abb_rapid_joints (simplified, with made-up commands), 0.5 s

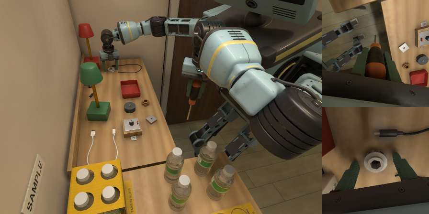R joints 100 55 -85 48 -91 77 -104, 567 -570 15, 1 1 -100, -99 -12 -1, 68. L joints 129 29 -81 125 108 -95 155, 343 79 252, 0 0 -100, 83 -55 0, 29. Torso joints 414. Base. Camera 651 497 631, -30 -68 -67, -94 34 7
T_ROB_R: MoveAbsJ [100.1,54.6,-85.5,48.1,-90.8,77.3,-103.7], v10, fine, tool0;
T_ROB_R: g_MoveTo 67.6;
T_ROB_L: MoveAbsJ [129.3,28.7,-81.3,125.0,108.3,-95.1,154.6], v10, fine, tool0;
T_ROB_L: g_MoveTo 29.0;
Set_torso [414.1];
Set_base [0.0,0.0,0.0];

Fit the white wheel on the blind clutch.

T_ROB_R: MoveAbsJ [100.1,54.4,-85.5,47.8,-90.8,77.5,-103.8], v10, fine, tool0;
T_ROB_R: g_MoveTo 24.2;
T_ROB_L: g_MoveTo 0.0;
Set_base [0.1,0.1,0.0];
